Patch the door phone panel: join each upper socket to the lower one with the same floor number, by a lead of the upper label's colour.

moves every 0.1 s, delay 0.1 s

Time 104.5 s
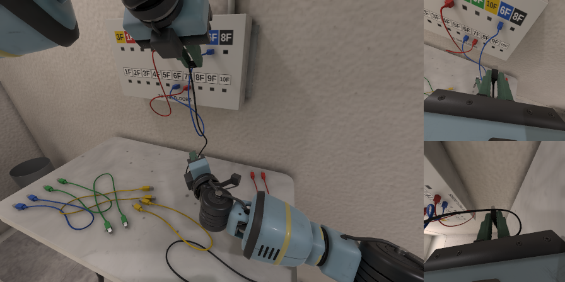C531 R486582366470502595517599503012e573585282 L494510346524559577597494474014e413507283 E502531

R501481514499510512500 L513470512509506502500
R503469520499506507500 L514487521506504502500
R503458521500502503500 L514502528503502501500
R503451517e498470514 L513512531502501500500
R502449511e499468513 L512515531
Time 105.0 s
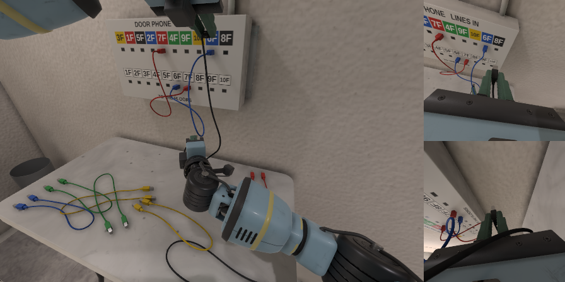C531 R486571373484500599500600500012e563582284 L501499353529551581594500466014e421507285 E502531

R501447507e498469511 L511516530
R501448506e496470509 L510516529500500500500
R501457507 L508514525
R502466508 L507510520
R502478507 L505507512
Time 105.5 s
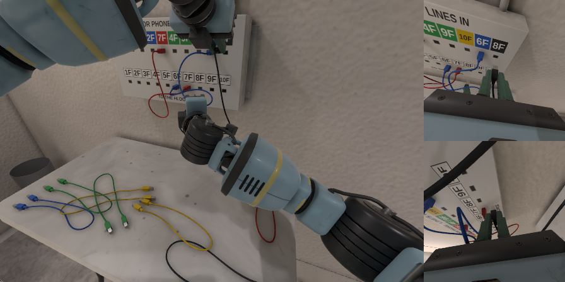C531 R487541379483500599500600500012e561566290 L507508371530550581594500465014e430512289 E502531

R502487505 L502503504
R501494502
hold
hold
R500500500
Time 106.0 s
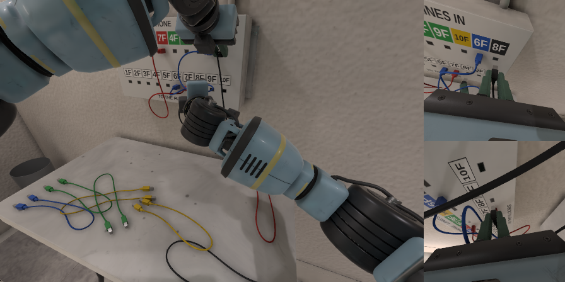C531 R488534381483500599500600500012e560561291 L509510374530550581594500465014e433514290 E502531

hold
hold
R502500505 L501500507500501500500
R504500510501500500500 L502500513499501501500
R504500511 L503501513499501501500
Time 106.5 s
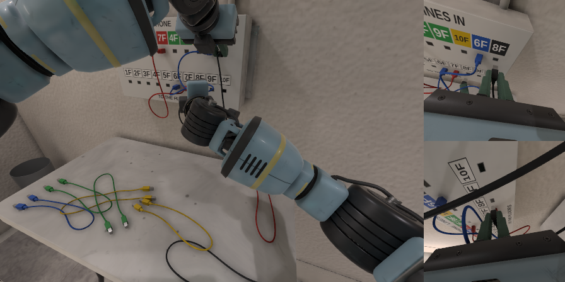C531 R489534382483500599500600500012e560561291 L509510375531550581594500465014e434514290 E502531

R503500509 L503500509
R502499506 L502500506
R502500505 L502500505
R502500505 L502500505
R502500505 L502500505
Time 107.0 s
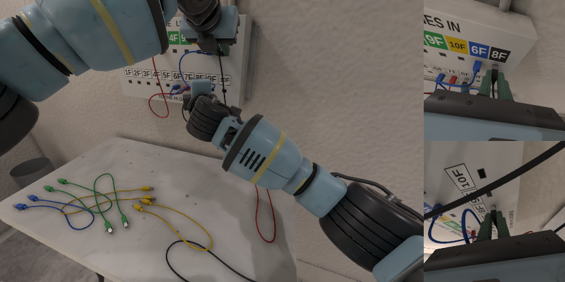C531 R490534386483499599500600501012e560560291 L510510380531551581593501464014e439514291 E502531

hold
hold
hold
hold
hold
